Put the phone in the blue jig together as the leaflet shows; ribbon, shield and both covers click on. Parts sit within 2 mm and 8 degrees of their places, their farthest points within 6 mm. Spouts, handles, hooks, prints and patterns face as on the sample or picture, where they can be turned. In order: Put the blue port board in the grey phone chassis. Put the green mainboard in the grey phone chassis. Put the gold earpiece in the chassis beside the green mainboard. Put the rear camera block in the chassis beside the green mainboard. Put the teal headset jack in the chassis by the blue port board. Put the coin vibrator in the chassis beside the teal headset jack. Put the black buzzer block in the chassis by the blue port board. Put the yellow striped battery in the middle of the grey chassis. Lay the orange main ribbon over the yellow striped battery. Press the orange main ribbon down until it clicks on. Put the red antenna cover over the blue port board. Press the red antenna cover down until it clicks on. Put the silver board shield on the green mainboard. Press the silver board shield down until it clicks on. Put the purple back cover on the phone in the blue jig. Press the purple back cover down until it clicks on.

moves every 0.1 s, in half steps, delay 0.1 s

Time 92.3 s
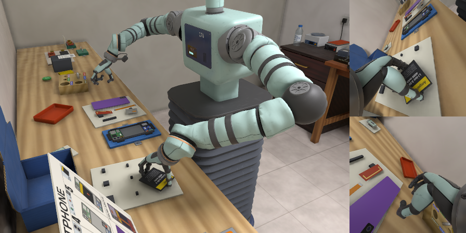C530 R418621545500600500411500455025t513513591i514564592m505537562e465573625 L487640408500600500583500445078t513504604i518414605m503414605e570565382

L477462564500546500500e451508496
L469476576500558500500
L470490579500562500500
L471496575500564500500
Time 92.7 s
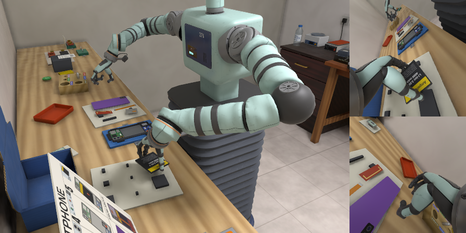C530 R418621545500600500411500455025t513513591i514564592m505537562e465573625 L482633420500600499563500422078t513504604i518414605m504414605e561567381

L474496570500564500500
L476496566500564500500
L476496566500564500500
L477496564500564500500
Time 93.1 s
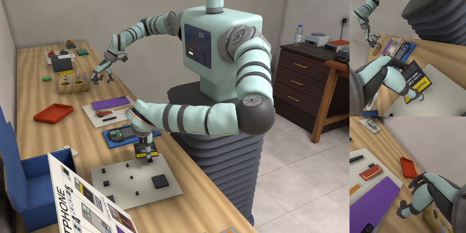C530 R418621545500600500411500455025t513513591i514564592m505537562e465573625 L476633436500600499518500402078t513504604i518414605m504414605e543575384

L477496564500564500500
L477496564500564500500t501485501i499510502
L476496566500564500500
L475494568500562500500
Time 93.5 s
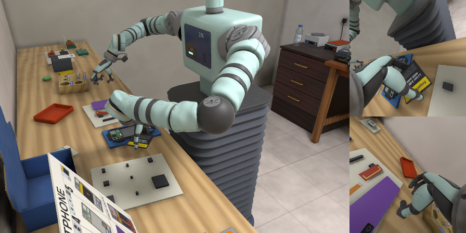C530 R418621545500600500411500455025t513513591i514564592m505537562e465573625 L470633450500600500469500405078t513504604i518414605m504414605e522579393

L477496569500562500500
L476498571500560500500
L474498570499556502500
L478502563499548502500
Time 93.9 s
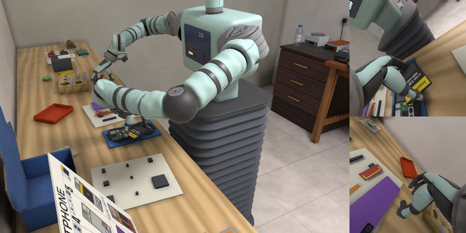C530 R418621545500600500411500455025t513513591i514564592m505537562e465573625 L464633465500600500429500430078t513504604i517414605m503414606e503579408

L483508552500536500500
L490514533500524500500
L496516518499514502500
L499510506
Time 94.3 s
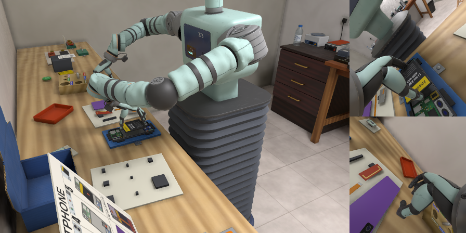C530 R418621545500600500411500455025t513513591i514564592m505537562e465573625 L460635477501600500412501453078t513504604i517414605m503414606e492579424

hold
hold
hold
hold
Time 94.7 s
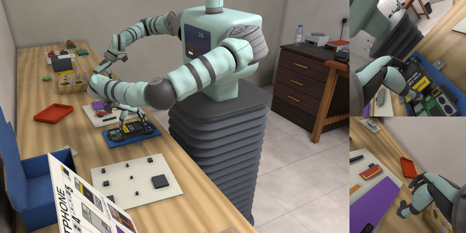C530 R418621545500600500411500455025t513513591i514564592m505537562e465573625 L459637478500600499411500455078t513504604i517414605m503414606e492580426

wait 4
L504496497
hold
L504496497
hold
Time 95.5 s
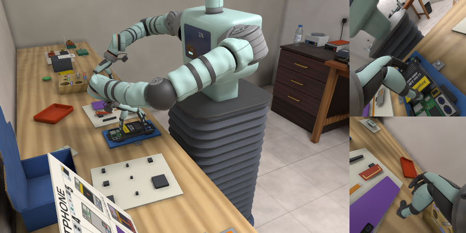C530 R418621545500600500411500455025t513513591i514564592m505537562e465573625 L459637477500600499411500455078t513504604i517414605m503414606e492580425

hold
L502504501504502502500
L499510502505502503500
L499506502
hold
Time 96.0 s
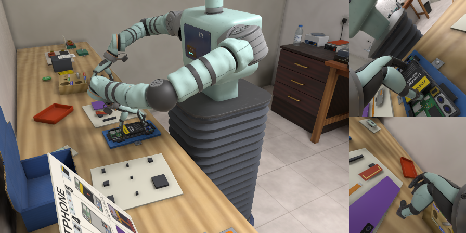C530 R418621545500600500411500455025t513513591i514564592m505537562e465573625 L459639478499600501410500456078t513504604i517414605m503414606e492581425

hold
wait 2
L503498499
hold
L503496499
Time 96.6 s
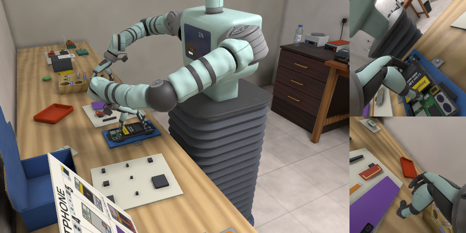C530 R418621545500600500411500455025t513513591i514564592m505537562e465573625 L459639478499600502410500456078t513504604i517414605m503414606e493582426

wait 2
L504498497
L504500497502498501500
hold
L504500497t499489501i500508502m500504500
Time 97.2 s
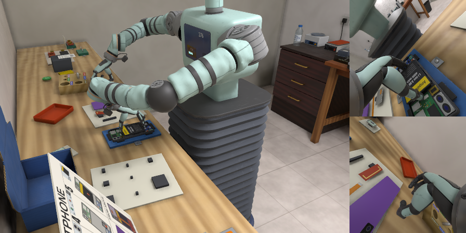C530 R418621545500600500411500455025t513513591i514564592m505537562e465573625 L459639478499600502410500455078t513504604i517414605m503414606e493582425

Lt500496501i500503501m500501500
Lt500501500i500499500m500499500
L503498499t500501500m500499500
Lt500501500i500498499m500498500
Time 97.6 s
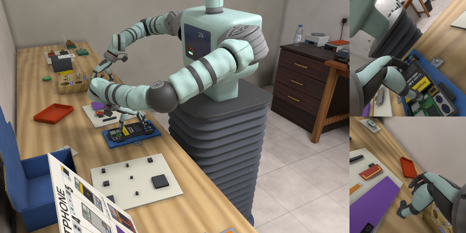C530 R418621545500600500411500455025t513513591i514564592m505537562e465573625 L459639477499600503411500455080t513506604i518413605m503414605e493582425

Lt500502500i500498499
Lt500503500m500498501
hold
hold
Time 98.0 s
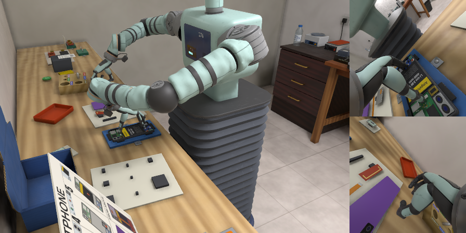C530 R418621545500600500411500455025t513513591i514564592m505537562e465573625 L459639477499600503411500455081t513508604i517414605m503412605e493582425

hold
hold
hold
L504480497499498502500
L504462496499494502500
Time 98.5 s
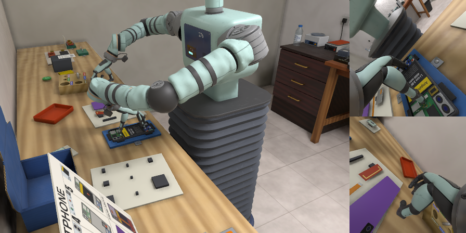C530 R418621545500600500411500455025t513513591i514564592m505537562e465573625 L459639477499600502411500455081t513509604i517414605m503410606e493582425

L510456489500476500500t500501500
L515460483500454500500i500497499m500500499
L520468474500442500500
L522476469501438498500
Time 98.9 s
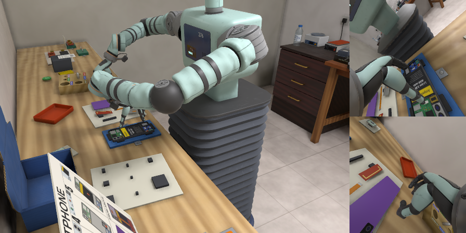C530 R418621545500600500411500455025t513513591i514564592m505537562e465573625 L461631475498600501424499435081t513510604i517414605m503411606e496578417

L524484470501434498500
L524490470501434498500
L521494470500436500500
L521496470500436500500
